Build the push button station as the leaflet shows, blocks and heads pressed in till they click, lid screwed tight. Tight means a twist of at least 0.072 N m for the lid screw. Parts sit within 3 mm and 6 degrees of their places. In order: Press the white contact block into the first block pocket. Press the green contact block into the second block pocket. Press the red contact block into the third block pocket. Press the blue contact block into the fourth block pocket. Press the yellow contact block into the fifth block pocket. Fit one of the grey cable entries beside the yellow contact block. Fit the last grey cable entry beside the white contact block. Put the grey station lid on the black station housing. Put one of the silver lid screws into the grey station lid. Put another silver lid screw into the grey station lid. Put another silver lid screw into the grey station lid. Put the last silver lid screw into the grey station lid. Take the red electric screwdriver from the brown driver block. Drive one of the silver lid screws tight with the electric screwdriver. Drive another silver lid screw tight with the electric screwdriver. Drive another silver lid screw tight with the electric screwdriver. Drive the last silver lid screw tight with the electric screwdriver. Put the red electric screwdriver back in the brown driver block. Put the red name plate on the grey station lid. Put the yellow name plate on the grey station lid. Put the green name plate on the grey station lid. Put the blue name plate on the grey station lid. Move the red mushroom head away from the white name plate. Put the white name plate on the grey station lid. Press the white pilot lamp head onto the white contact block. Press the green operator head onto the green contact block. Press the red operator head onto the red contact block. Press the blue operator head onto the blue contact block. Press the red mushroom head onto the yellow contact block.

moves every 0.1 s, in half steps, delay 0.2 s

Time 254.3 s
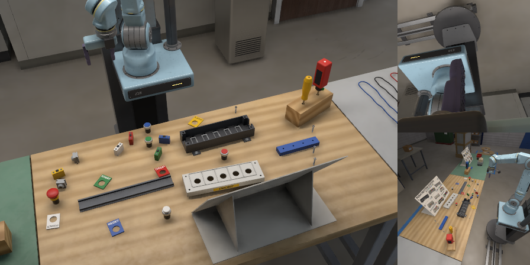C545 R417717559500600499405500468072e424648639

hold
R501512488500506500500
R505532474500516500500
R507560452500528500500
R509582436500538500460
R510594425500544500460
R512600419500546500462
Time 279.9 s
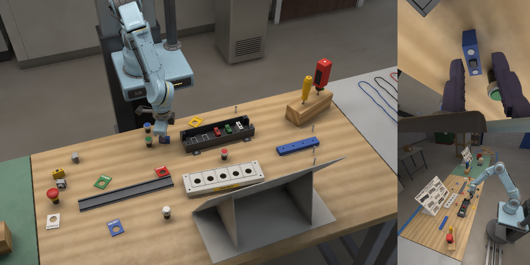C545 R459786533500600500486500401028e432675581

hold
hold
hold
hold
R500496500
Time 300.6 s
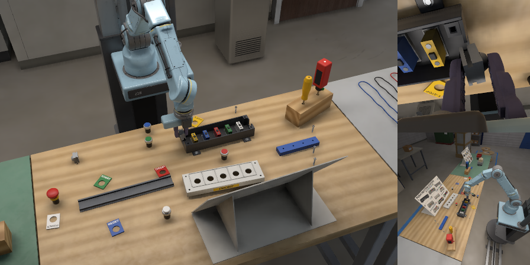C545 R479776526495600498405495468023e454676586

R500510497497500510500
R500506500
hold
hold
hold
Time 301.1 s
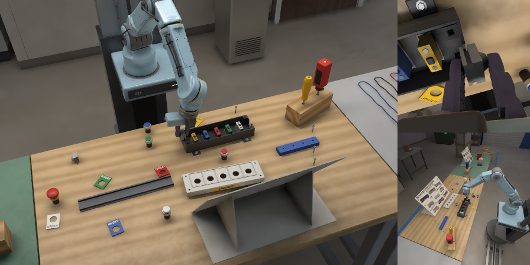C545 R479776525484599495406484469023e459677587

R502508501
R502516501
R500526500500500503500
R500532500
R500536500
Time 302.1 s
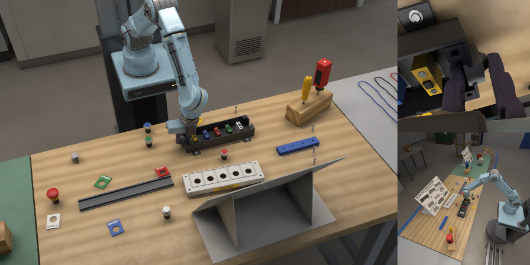C545 R479786526483598495407483469023e461681584

R500504500501502498515
R500504500501502498505
R500504500500500500500
hold
R499498502
R500496500
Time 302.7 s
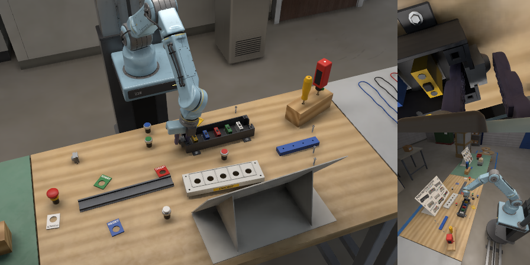C545 R479786526484599495406483469029e461682583

R502482501
R500458500
R488444499498510499500
R469442494497528498500
R447456487494546495509
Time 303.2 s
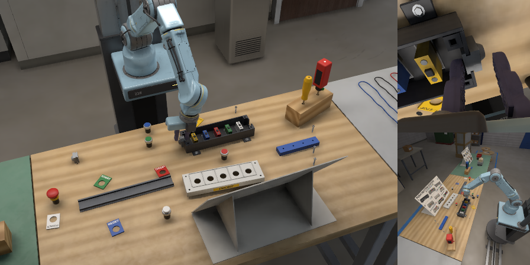C545 R478778526484599495406483472029e459678587

R428478485492562494500
R411494482490576493500
R400500479489588491500
R393500478490594493500
R390500479490594493500
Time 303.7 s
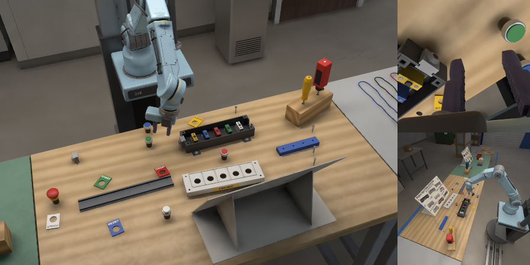C545 R460772522487599496404488526038e453674588

R390500479490594493500
R389500478492596494500
R390500476494596495500
R389500478493596492500
R390500479493596492500
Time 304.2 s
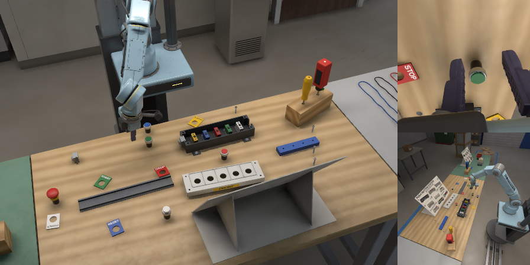C545 R427772515492600498470499595038e444675583

R391500477496596495500
R393500478496594495500
R391500477496594495500
R395500480498590496500
R405502480498584496500e454540465
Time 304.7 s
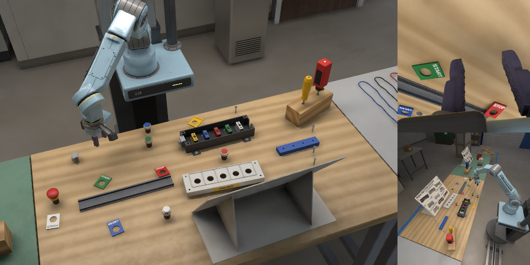C545 R397772509497600499558502582038e434684573

R422510483498568496500
R436522488500554497500
R459534491501536498500
R482534497500516500500
R494528501
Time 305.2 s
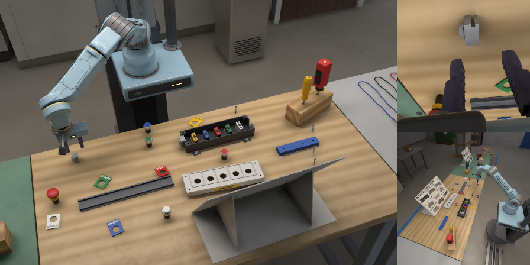C545 R377776505500600500594500535038e424695565

R500514500
R500506500500500500500
hold
hold
hold
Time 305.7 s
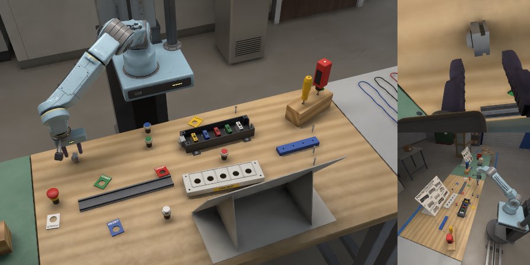C545 R376780505500600500594500533038e424697563

R498516509500504500500
R498532516500508500500
R502538514
R505534506500502500462
R504518501
R502506501
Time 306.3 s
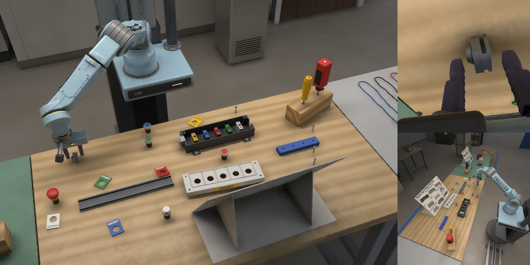C545 R376787508500600500596500529037e425699562

hold
hold
hold
R500496500
R500474500
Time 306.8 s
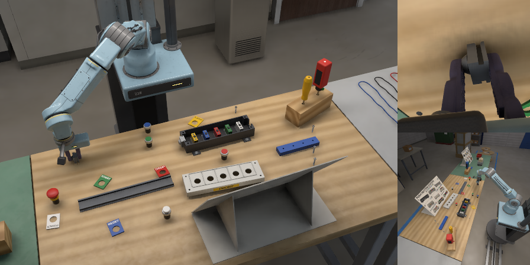C545 R377788508500600500596500529023e425699562

R506448502500496500500
R525424507500486500500
R549416512500474500500
R578430517500460500500
R599458523500446500500
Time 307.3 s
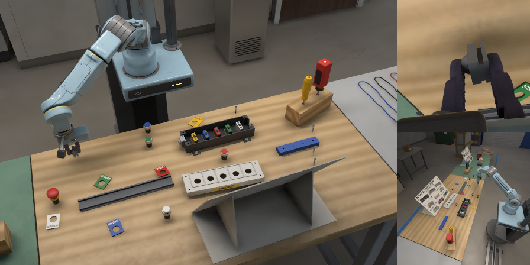C545 R380776509500600500593500536023e428689568

R613484526502440501500
R619494529503436500500
R621498530501434498500
R624500529501434498500
R625500531500432500500
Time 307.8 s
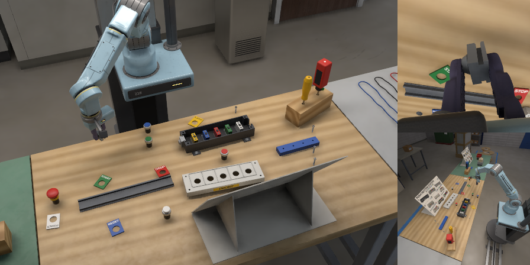C545 R409768515500600500562500579023e441676581

R622502528500434500500
R622500531501434498500
R625500531500434500500
R622500528500434500500
R622500528501434498500
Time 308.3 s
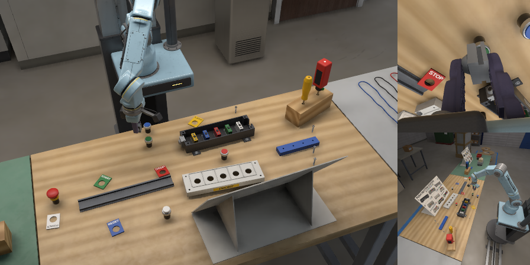C545 R443768524500600500502500600023e452670592

R624500529501434498500
R622500531500434500500
R624500529500432500500
R621500527500434500500
R622502528500436500500
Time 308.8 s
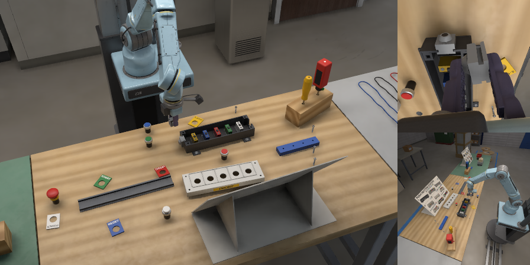C545 R477768532500600500442500581023e461670597

R625500531500434500500
R624500529500434500500
R621500530501434498500
R621502530501434498500
R621502530500434500500
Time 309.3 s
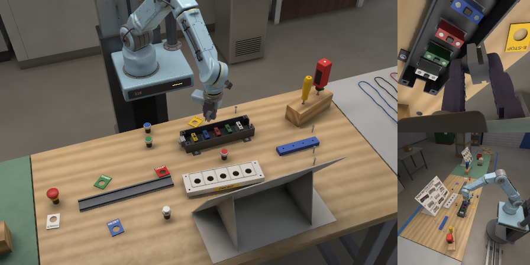C545 R508768539499600500407500537023e471675598

R607502524500442500500
R590504521500452500500
R569518515500464497500
R550534513500474497500
R526538505500486500500
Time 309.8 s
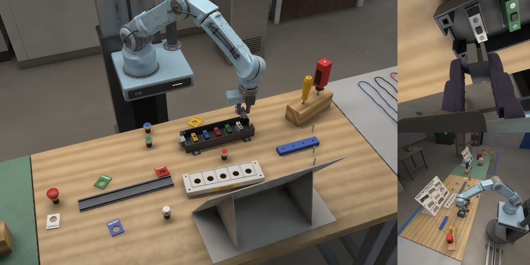C545 R540769547499600500403499477023e485687597

R510532503
R502520501
hold
R498502499
hold
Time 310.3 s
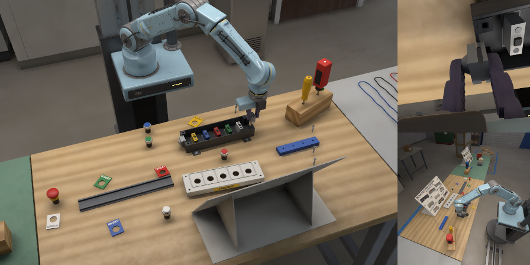C545 R545777548500600500405500469023e488691595

hold
hold
R499506504498498499500
R498514506500496497500
R499524504
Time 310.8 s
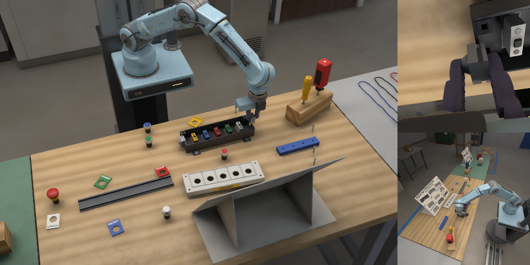C545 R545777548500600499405500468023e488691595

R500532500
R502534501
R500530500
R500518500
R500506500
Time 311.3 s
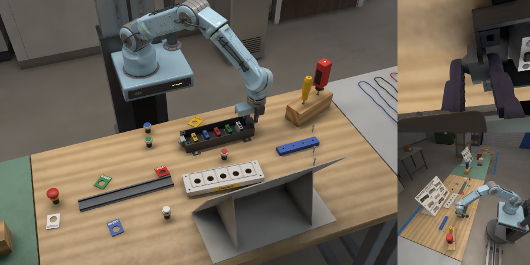C545 R545784549501600500405501467023e489693594

hold
hold
R500504500500500500515
R500504500500500500506
hold
hold
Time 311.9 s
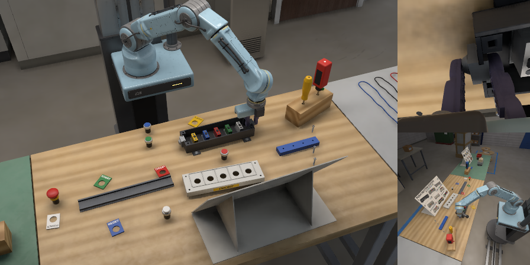C545 R545786549501600499406500467029e490694594

R500498500
R502496501
R503484500
R501464498
R495450491500506500500
